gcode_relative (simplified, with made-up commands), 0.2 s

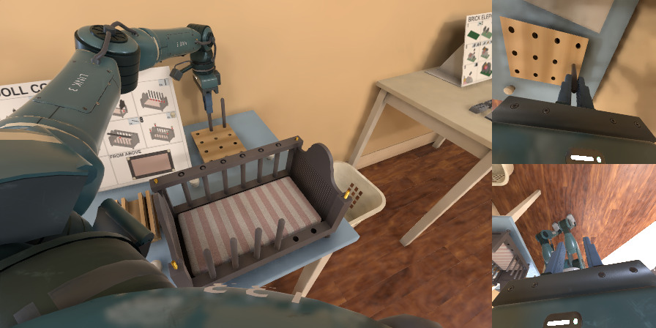R 409 -327 300, -24 6 -97, -25 -97 0, 35. L 554 532 114, 0 0 -100, 50 86 0, 11. Base. Head 36 45. Camera 95 48 512, 57 42 -71, 59 -81 0

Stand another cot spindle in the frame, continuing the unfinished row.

T2 G91 G1 X-0.2 Y-1.0 Z20.4 A0.0 B0.0 C0.0 S0.0
